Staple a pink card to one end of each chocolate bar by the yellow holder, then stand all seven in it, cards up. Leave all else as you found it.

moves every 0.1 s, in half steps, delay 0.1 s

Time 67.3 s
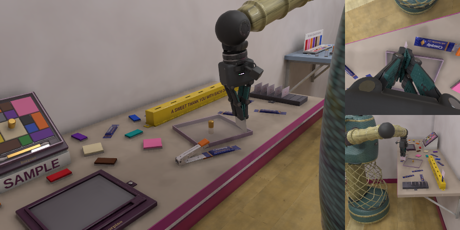C520 R542574443513599506406514470000e634481500

R464512457499486498500e435510490
R483506481e471506495
hold
R500500500
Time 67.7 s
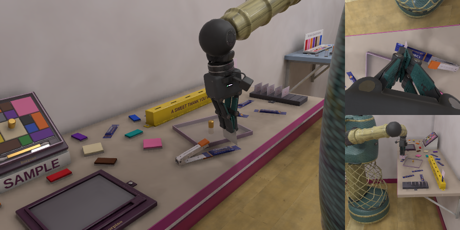C520 R534577433514599507410516459000e618483498

hold
R500500500500498500500
R500508500
R500514500
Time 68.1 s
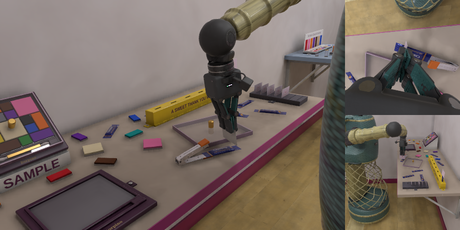C520 R533577433514599507411516458000e618483498

R497518499
R497516499499500498500
hold
R500502500498500501510
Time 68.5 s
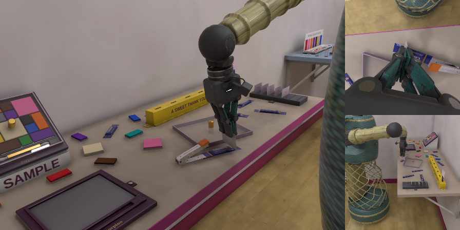C520 R533580433515599507411516458000e617484498

R500500500498500501507
R500500500500500500500
hold
hold
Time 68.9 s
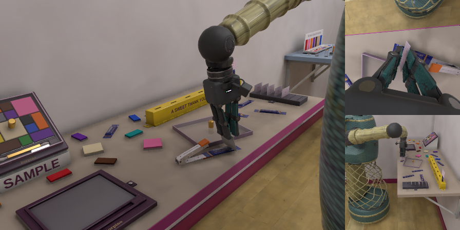C520 R533580433515599506411516458013e617485498

hold
R499500498
R492502494
R482504491e480508496
R477510489e473512496
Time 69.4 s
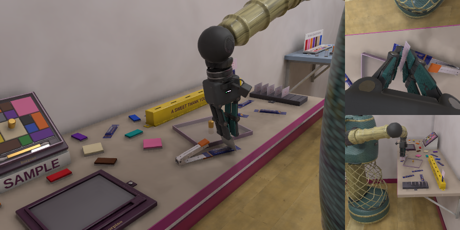C520 R533581433515599506411516458013e616485498

R477516489e471512495
R480518492e473512495
R485516493e483514500
R492502494
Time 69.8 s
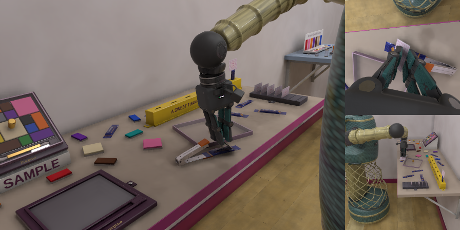C520 R528584431515599507411516458013e610487497

R497488499
R510478505503504501500
R522478509503510501525
R522486509506524500500
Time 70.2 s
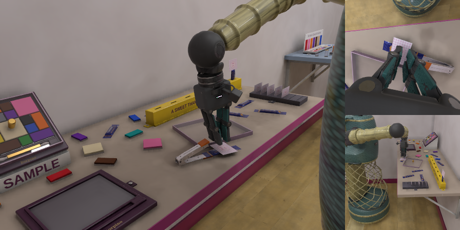C520 R528582431515599507410516459013e610486497

R518496509509538501500e507484496
R515502507513548500500e503488497
R518502509513552502500e502484495
R518504509515554501500e498480494
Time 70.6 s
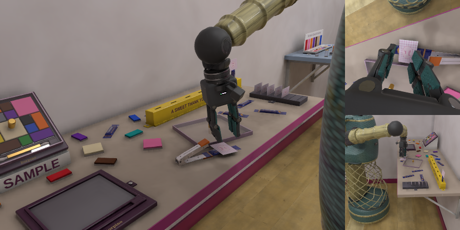C520 R532581433516598510403517484038e613482497

R517506507515556501500e496482493
R517508507515556501500e496484493
R518506509515556501500e498484494
R518506509513554502500e498484494
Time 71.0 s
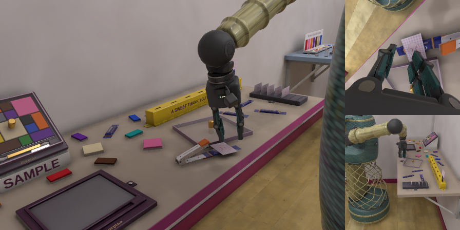C520 R536582434520597513405516527038e613479495

R517508507513554502500e496486493
R517510507515554501500e496488495
R518510509515556499500e496490495
R518510509513554500500e499490496
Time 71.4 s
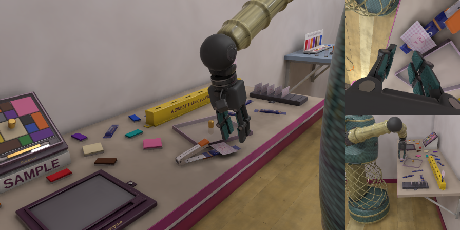C520 R540584436524596515424510564038e612476494

R517510507513550502500e499492496
R512510504511540501500e497494497
R507506502506526500500e497496497
R503502501504512501500
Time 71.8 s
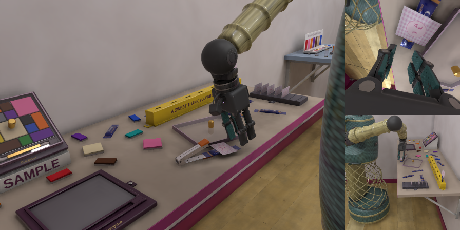C520 R543586438529595514452502588038e612474493

R503500501
hold
R500500500500500500500
R497502499
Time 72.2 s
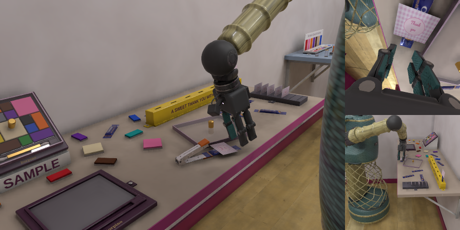C520 R544586438530594514457500590038e612473493

R492512496
R485522493500502500500e474520498
R472518486e465520495
R462504481e458512489
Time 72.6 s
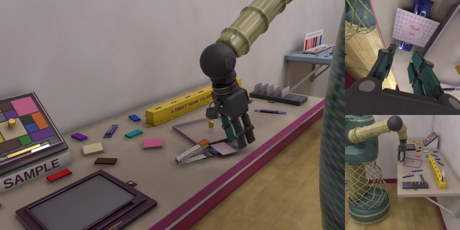C520 R542589437530594514457500590038e609475493

R456496477e455506486
R454496478500500500500e454506484
R454500478e454508484
R457502481e459508485
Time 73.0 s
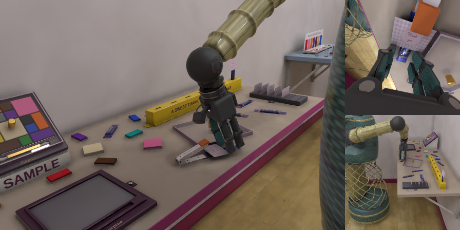C520 R533589433530594514458500591038e600477490

R468502486e468506488
R479500488e481506494
R490500495e490504497
hold
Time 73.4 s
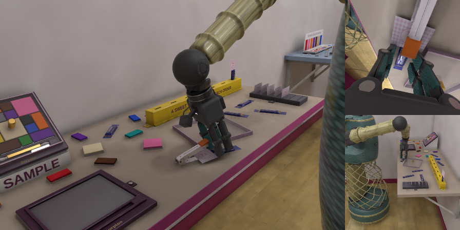C520 R526589430530594514458500591038e593478488

hold
hold
hold
hold
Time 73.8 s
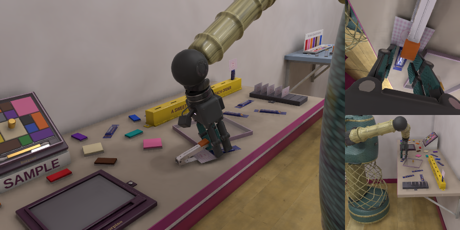C520 R526590430530594514458500591038e592478488

R503500501
hold
hold
hold
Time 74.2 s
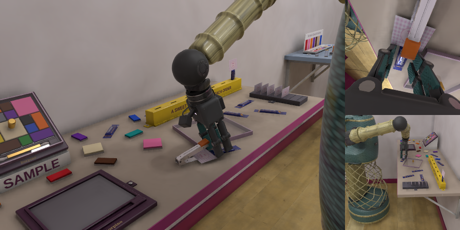C520 R526590430530594514458500591038e593478488

R504484501506500487500
R509468501511500477462
R502450499510500480500e474468473
R495440498506500487500e489468480
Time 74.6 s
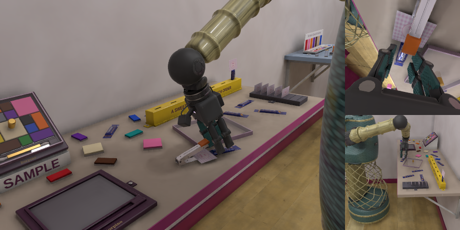C520 R527586430538591517458500591032e589475485

R482448491504500492500e480474477
R469462483504500492500e465482472
R459488480e457500474
R464510483501500497500e460514482
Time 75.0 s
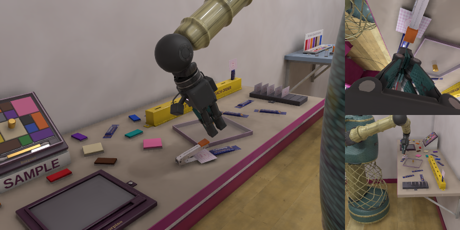C520 R523576428544587521458500591000e584469480

R485526494e474520492
R505534502e492518503
R510534505e498518507
R508532504e496518506
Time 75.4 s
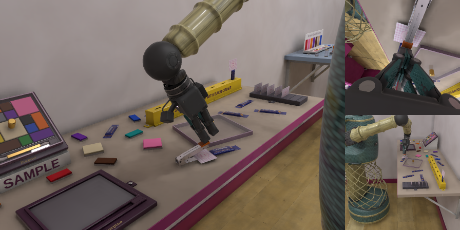C520 R520580427545587521458500591000e579473478

R503532501e492520503
R499532498
R497528499
R497522499
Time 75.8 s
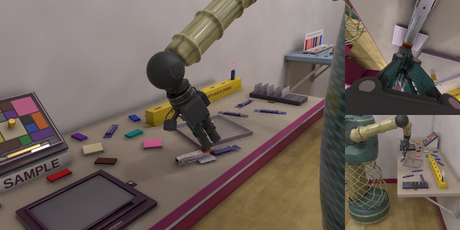C520 R521585427545587521458499591000e578475479

R497508499
R497494499
R492476496e503490497
R489464493e503486497
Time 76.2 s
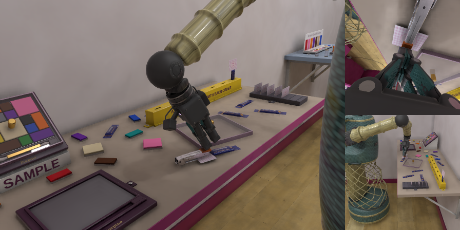C520 R520584427545587521458500591000e578474478

R492462496e505482496
R503464501501500497532e513478500
R527478512502500495500e518482502
R546496522505500490500e520488508
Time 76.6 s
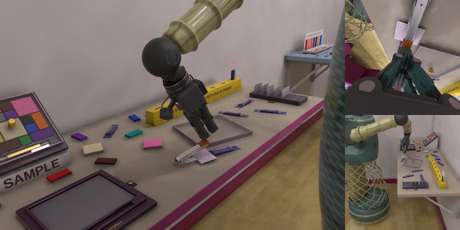C520 R519576426546586522458500591000e580471478

R545518520504500488500
R532536514
R518542509498500505500
R511536507494500515500e530520526
